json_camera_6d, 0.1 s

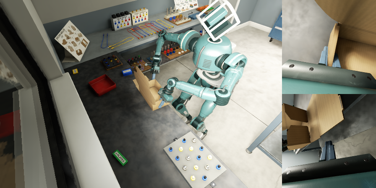R 104 -116 1422, -18 98 -11, -27 6 96, 0. L 133 84 1166, -37 78 51, -43 -63 64, 9. Base. Camera 1831, -6 -69 -72
{"right": {"position": [0.104, -0.116, 1.422], "rotation": [-0.946, -0.206, -0.248, -0.265, 0.057, 0.963], "gripper": 0.000}, "left": {"position": [0.133, 0.084, 1.166], "rotation": [-0.821, -0.019, -0.571, -0.433, -0.631, 0.643], "gripper": 0.009}, "base": [0.000, 0.000, 0.000]}

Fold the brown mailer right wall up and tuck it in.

{"right": {"position": [0.083, -0.095, 1.416], "rotation": [-0.910, -0.338, -0.238, -0.273, 0.058, 0.960], "gripper": 0.000}, "left": {"position": [0.133, 0.084, 1.166], "rotation": [-0.821, -0.019, -0.571, -0.433, -0.631, 0.644], "gripper": 0.000}, "base": [0.000, 0.000, 0.000]}
